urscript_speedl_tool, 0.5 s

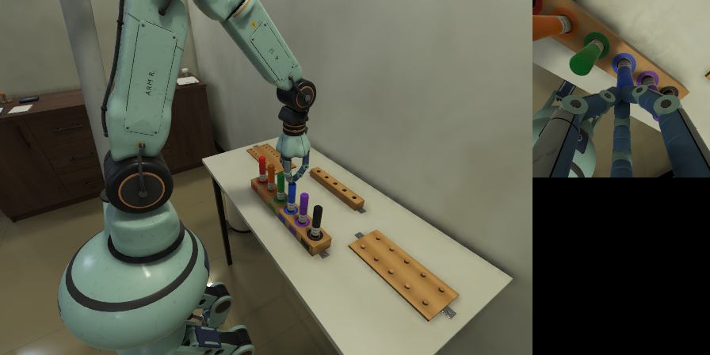R 65 442 625, -1 100 0, 58 1 -82, 0, tips 0 -7 147, 8 3 147, -5 4 147. Base. Camera 609, -1 58 82, 100 2 0

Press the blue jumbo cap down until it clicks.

speedl(in_tool([-0.001, 0.006, 0.046, 0.00, 0.00, 0.00]), a=5)
rq_move(255)
set_thumb([0.000, 0.004, -0.003])
set_index([-0.006, -0.004, -0.003])
set_middle([0.006, -0.002, -0.004])
set_base([0.000, 0.000, 0.000])
